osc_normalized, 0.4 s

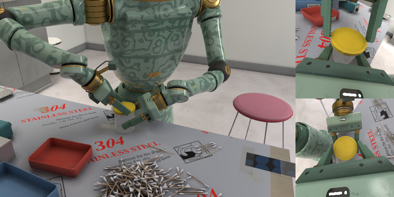R 420 -227 712, 2 67 -74, 100 -4 0, 76. L 420 -225 655, -15 -89 -42, -99 17 0, 67. Camera 1153 -435 1134, -82 33 -46, 38 93 0

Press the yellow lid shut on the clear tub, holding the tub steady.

[0.005, -0.009, -0.020, -0.058, 0.008, -0.002, -0.28, 0.000, 0.000, 0.000, 0.000, 0.000, 0.000, -0.16]
